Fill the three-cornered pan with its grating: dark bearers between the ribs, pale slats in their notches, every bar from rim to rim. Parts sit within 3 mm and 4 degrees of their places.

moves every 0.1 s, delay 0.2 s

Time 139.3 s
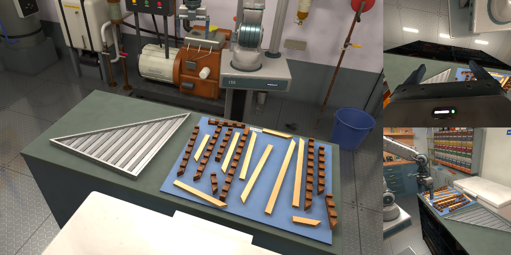C539 R500625555500600500599500488110e567540606

hold
B500500496
B501500486
B502500470
B503500454
B504500440
R499500501 B505500431
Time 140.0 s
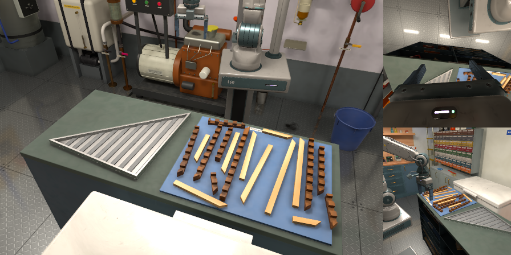C539 R498625558500600500599500484110e567540606

B505500424
B506500420
B506500419
B506500421
R500500500 B505500427
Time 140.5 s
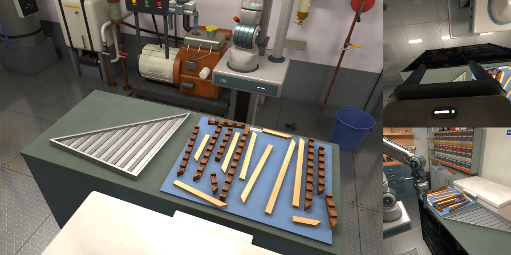C539 R488625576500600500592500460110e567540605

B504500436
B503500447
B503500461
R500500499 B502500476
B502500493
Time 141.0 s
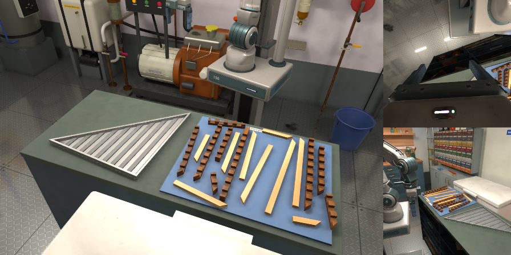C539 R483625593500600500580500440110e567540603

B509500512
B521500532
R499500497 B535501551
B544502563
B549503570
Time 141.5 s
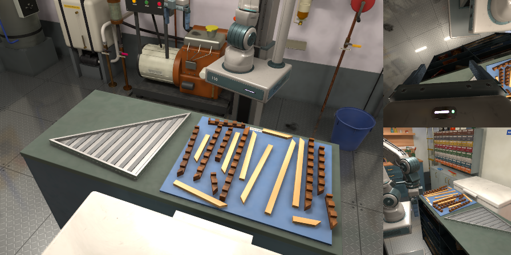C539 R480625587499600500581500442110e565540600

B548503569
B544503561
B535502548
B522501530
hold
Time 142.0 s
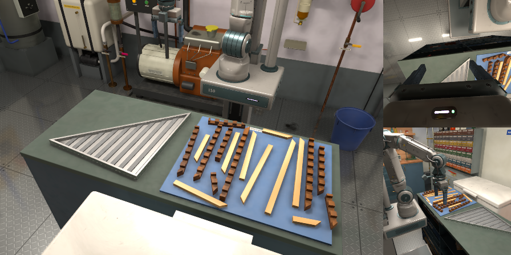C539 R473625547500600500592500462110e552540580

R500500503
hold
R500500500
hold
hold
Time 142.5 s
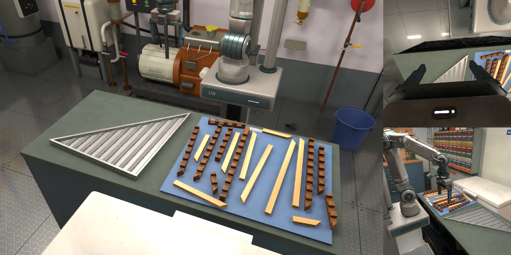C539 R473625541500600500594500465110e550540575

hold
hold
R504504493500500500460 B500500500
R509508486500500500460
R516513476500500500460
R520516469500500500460
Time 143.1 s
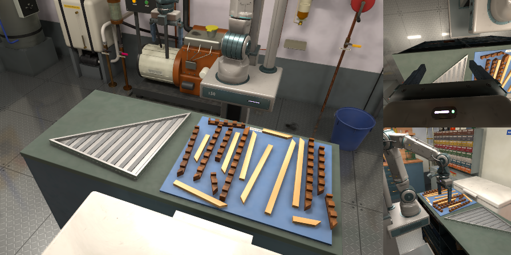C539 R474626540500600500594500465087e550540575

R524520462500500500468
R527522457
R529524455
R529524456
R528524456
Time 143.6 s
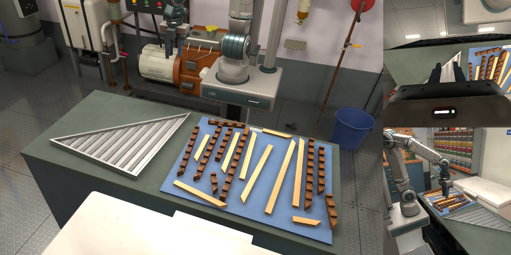C539 R484634524500600500594501465030e549539572

R528523455
R529524455
R528524455
R528524455
R528523455
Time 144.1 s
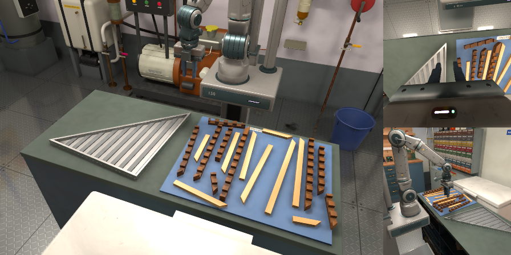C539 R498646502500600500594501465030e545538559

R528523455
R528524455
R528524455
R529524456
R528523456
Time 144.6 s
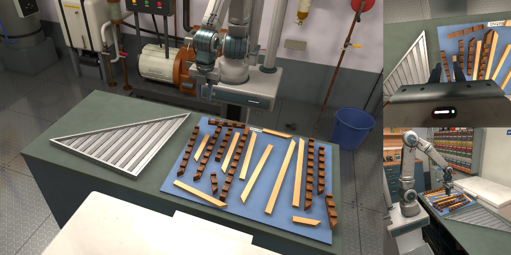C539 R514659478500600500594500465030e543541534

R528524455
R528524455
R528525456
R527524458
R525524462499500501500
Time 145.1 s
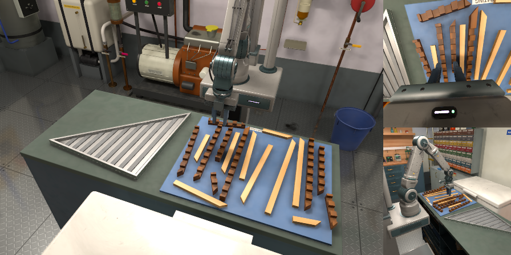C539 R527670458500600500594500465030e545548516

R520522468
R516520474
R511515481
R508511488
R504506494
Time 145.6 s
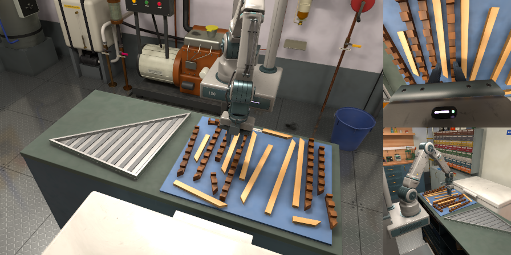C539 R539682440499600500593501465030e549558499

hold
R500500500
hold
hold
R501507501500500499500
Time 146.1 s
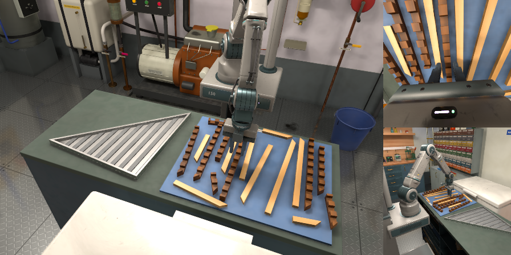C539 R541685437500600500593500464030e550561496

R502514502
R501518503
R500516501
R500512501
R500507500
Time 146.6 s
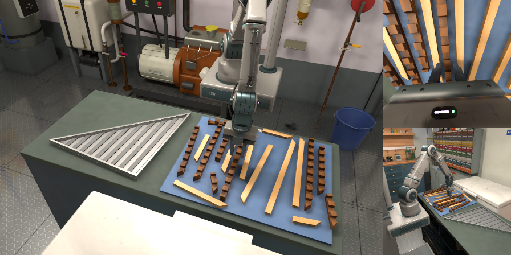C539 R542690437500600500593499464030e550564493

R500503500
hold
hold
R500500500500500500470
hold
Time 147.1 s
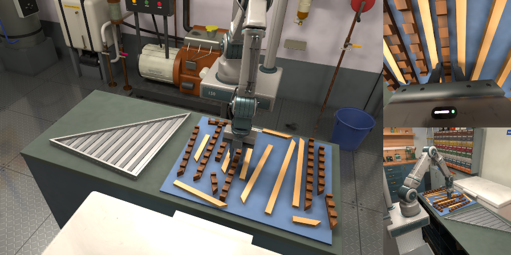C539 R542693437500600500593499464030e550565492

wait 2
R500499500
R500493500
R500486500
R500478500
R498475501
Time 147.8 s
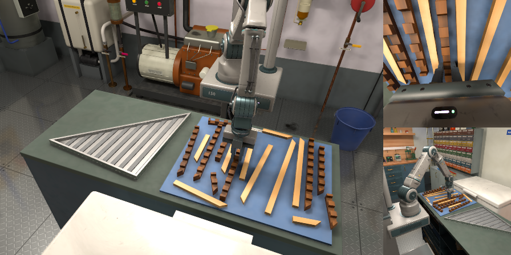C539 R542692437500600500593499464018e550564492

R492478503500501499500
R483483507
R471489511499502498500
R462493514499502498500
R453497517499502498500e476495509
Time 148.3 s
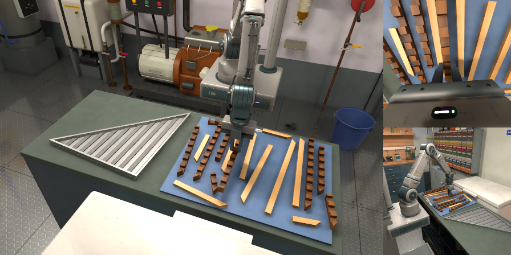C539 R539682439501600499593499464018e548559498

R448499519500502498500e474497507
R446500520499502498500e471498508
R445500520499502498500e469500508
R445500520499502498500e469501509
R445500520499503498500e470503508
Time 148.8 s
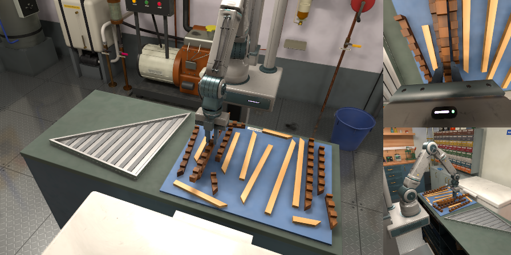C539 R516680447505600498592495461018e536556503

R446501520499503498500
R446502520499502498500
R449503519499502498500
R453505517499502498500
R461507514499502498500
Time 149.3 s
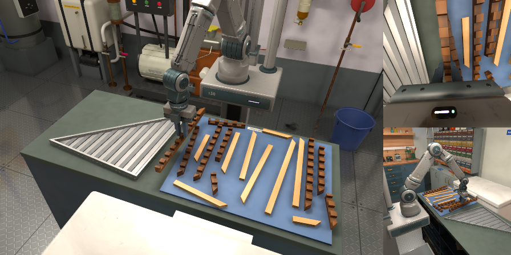C539 R486681458509599495590490457018e517559508

R468509512
R477509509
R485508506500501500500
R493504502
hold
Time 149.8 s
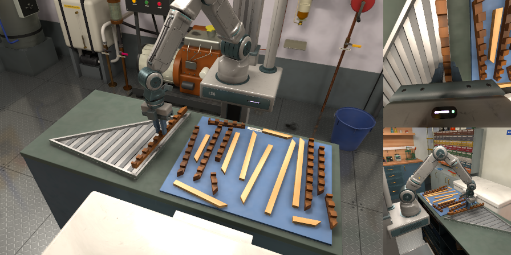C539 R469685464511599494589487455018e508563509

hold
hold
R500506500500499499500
R501513500
R501516500499500499500
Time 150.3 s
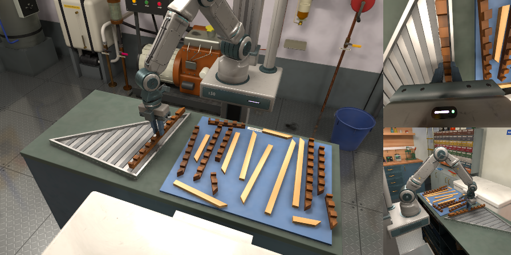C539 R468686464511599494588487455018e506564508

R500513500
R500509500
R499506499
R497503499
R496502500501500501500
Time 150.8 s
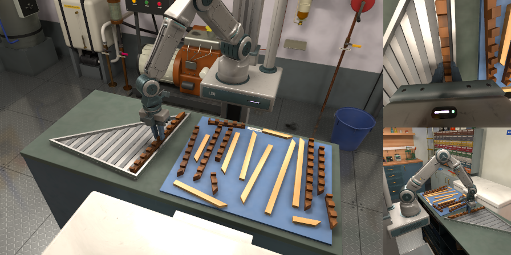C539 R468692464512599493588486455018e503567507

R498503500504500506500
R501505498506500511500
R501504498505500510500
hold
hold
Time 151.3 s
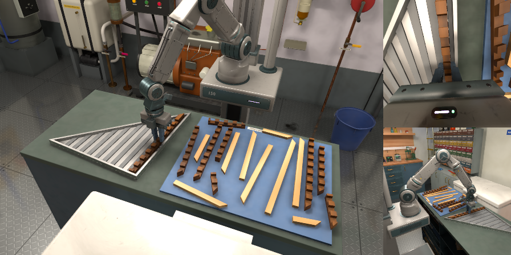C539 R467694463502600499589498454019e509567501

hold
R499502499500500500512
hold
hold
hold
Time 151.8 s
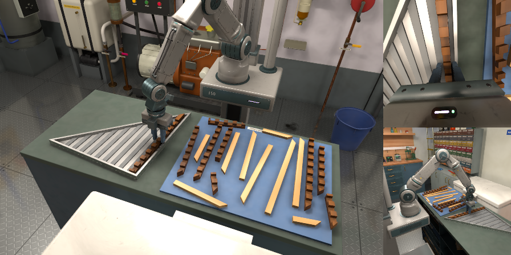C539 R467694463501600499589499454030e509568501

R500496500
R500490500
R500483500
R501478500
R505477499
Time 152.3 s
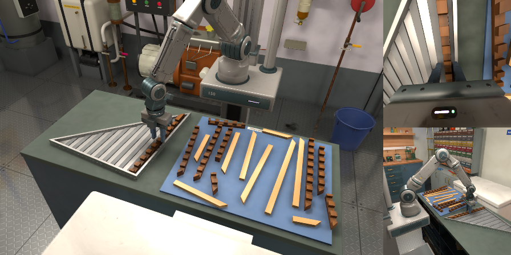C539 R467691463501600499589499454030e510566502

R513480496500499500500
R524486493
R535492489500499500500
R545496486500499500500
R553498483500498500500
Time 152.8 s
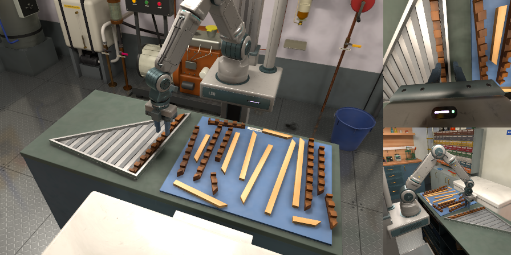C539 R476682461501600499590499456030e518560505

R558499482
R559500481500499500500
R558500481500499500500
R558500482500498500500
R558500482500498500500
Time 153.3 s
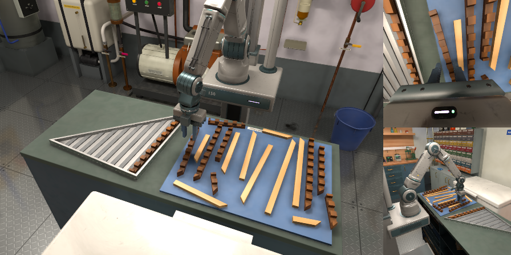C539 R504682452501600499591499458030e532557503

R559500481e532501494
R559500481500499500500e532502493
R559500481500498500500e531503494
R558500482e529504494
R558500482500498499500e528506494
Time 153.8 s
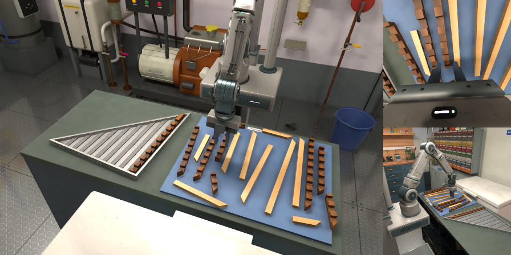C539 R530682444500600500592500460030e545557501

R558499481
R558499481500498500500
R558500482
R558500482500498500500
R558501482
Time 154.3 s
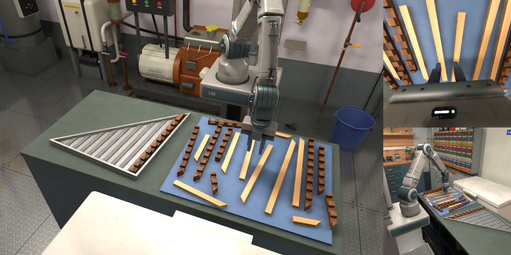C539 R562682434500600500593500463030e563561497

R558501481
R557503482500499500500
R553504483500498500500
R547506486
R539508488499498499500
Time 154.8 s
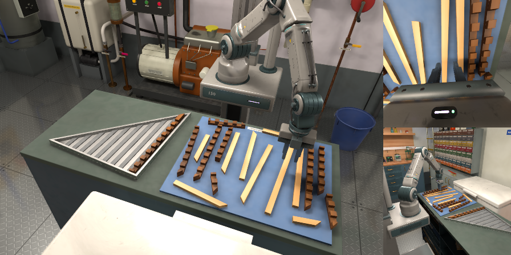C539 R588683426500600501593500464030e574567494

R529508491
R520508494
R511506496500500500500
hold
hold
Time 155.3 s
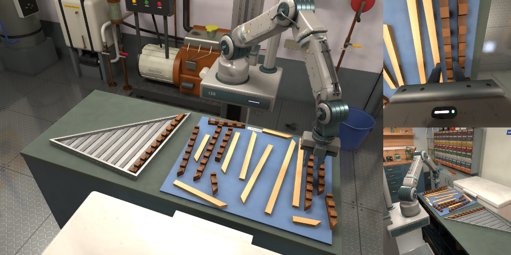C539 R605687421501600500594499466030e583576490

hold
R500500500
R500501500500500500496
R500506500
R499512500
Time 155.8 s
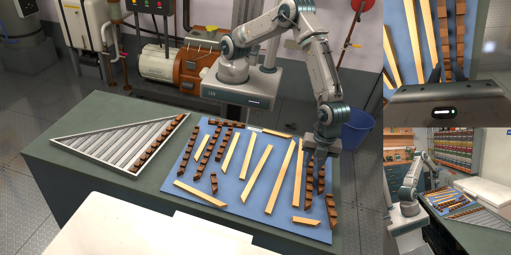C539 R605687421501600500594499466026e583577489

R499516500
R500515500
R500511500
R500506500500500500474
R500502500
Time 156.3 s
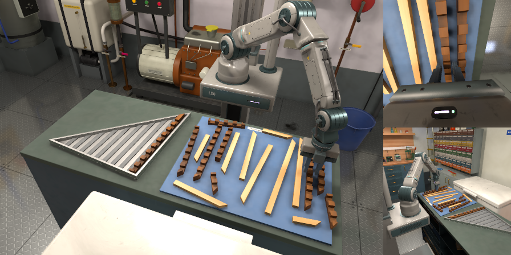C539 R605693421501600500594499466026e584580487

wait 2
R500499500
R500494500
R500487500
R500479500
R498475501500501500500
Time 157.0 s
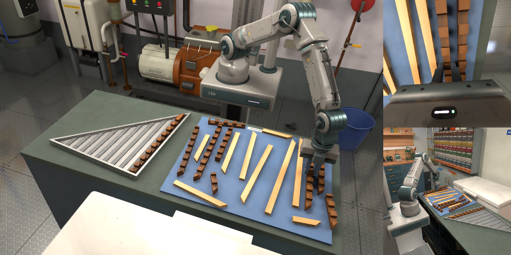C539 R605693421501600500594499466018e584580487

R493478503500507500500
R485483505500514500500
R476489508501521501500
R468493510501525501500
R460497513501528501500
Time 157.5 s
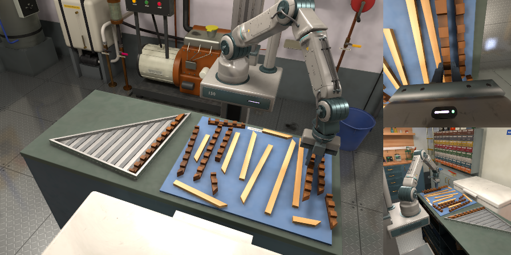C539 R601683422501600500589499455018e582573492

R455499515501529501500
R454499516501529501500
R454499516501528501500
R454499516501528501500e491491506
R453500515501529501500e491492504
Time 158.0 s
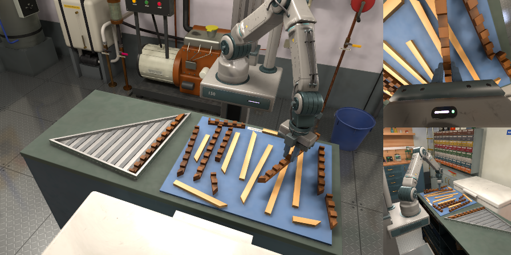C539 R583682428499600502562502421018e578567495

R454500515501528501500e490493503
R454500515501528500500e487494502
R454500516501528500500
R454499516501529500500
R454500516502528500500
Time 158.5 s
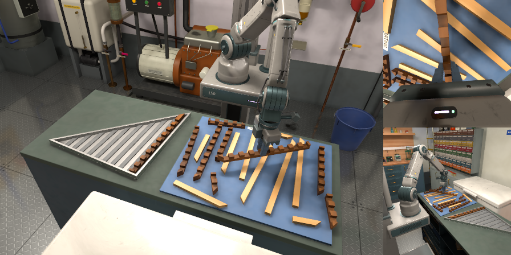C539 R560682435500600504517504402018e572563497

R454500515502528500500
R454500515501528500500
R454499515501529500500
R454499516501529500500
R454500515501528499500
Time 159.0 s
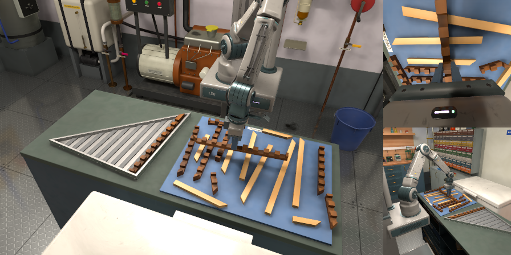C539 R537682443502600506468506406018e564562497

R454500516501528499500
R453500516501528499500
R454500515501528500500
R454500515501528500500
R454499515500528499500
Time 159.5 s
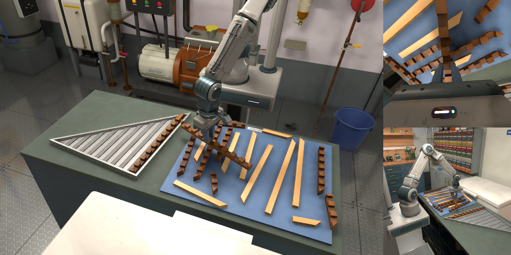C539 R511682451507600505423509436018e552563493

R454500516500529499500
R454499515500529499500
R455500515500528499500
R454500515500528499500
R454501515500528499500
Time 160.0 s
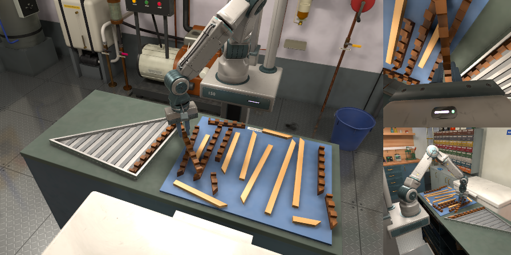C539 R490682458510599502403510476018e543566490

R456503514500528499500e475516491
R461505513500528499500
R467508512500525499500
R473509509499520500500
R481509507499513500500
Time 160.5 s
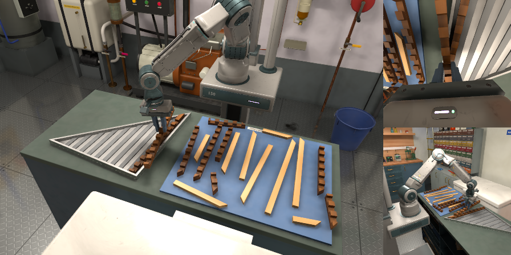C539 R468683465512599497404513525018e530573487

R488507504500507500500
R494504502
R498502500500501500500
hold
hold
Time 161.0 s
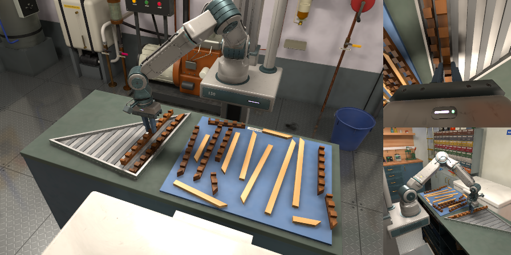C539 R459687468512599494412513545018e523578485

R500499500
hold
R500500500
R500506501
R500512501
R500514501
R500513500
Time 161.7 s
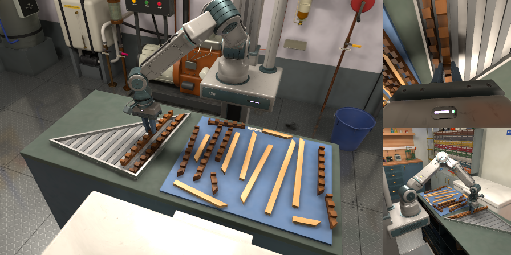C539 R459689469512599494412514545018e522579484

R500510500
R499506499
R497502499
R496501500500500501500
R497503499503500507500
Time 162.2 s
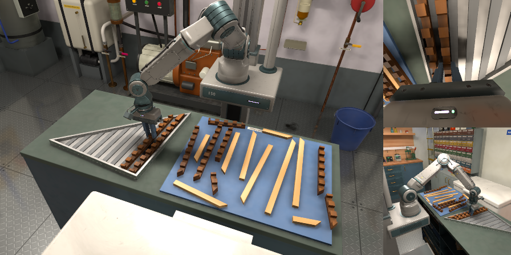C539 R459694468512599494412514545018e521581483

R500505498506500512500
R500505498505500511500
hold
hold
hold
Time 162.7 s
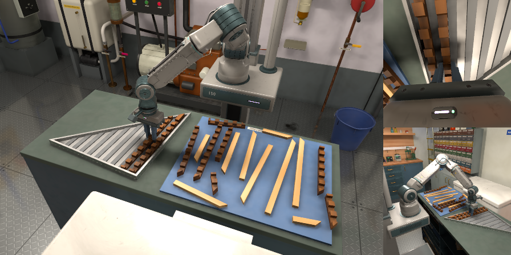C539 R459695468500600500411500545018e527582480

R498501499500500501512
hold
hold
hold
R501496500
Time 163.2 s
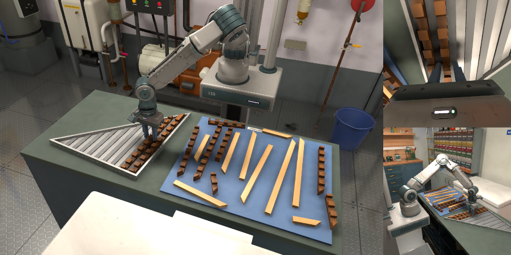C539 R458695468500600500411500545030e527583480

R500490500
R500481500
R500475500
R502475500500497499500
R504479500500492499500
R507485498500486500500
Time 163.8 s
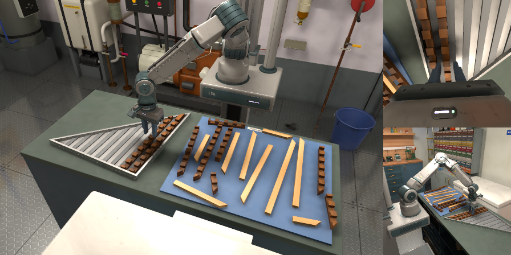C539 R458688468500600500411500545030e530578483

R509491497500480500500
R512495496500477500500
R514499496500476500500e506492505
R515499495500476500500
R516500495500476500500
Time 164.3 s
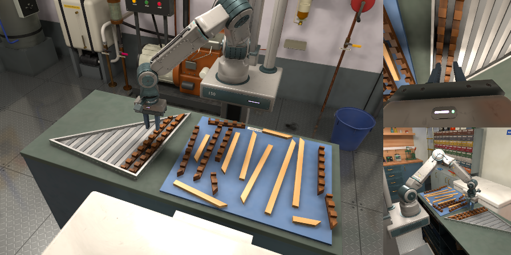C539 R462682467500600500402500521030e532573486

R516500496500476500500
R516500496500476500500
R516500495500476500500
R515500495500476500500
R515500496500476500500
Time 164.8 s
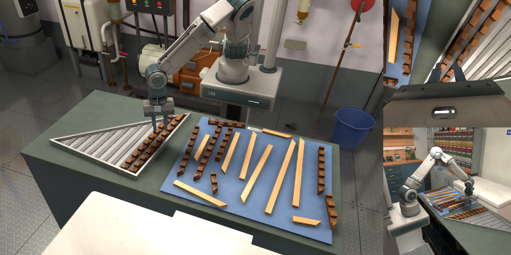C539 R471682464500600500403500475030e535567490

R515500496500476500500
R515500496501476500500
R516500495501476500500
R516500495500476500500
R516500495500476500500
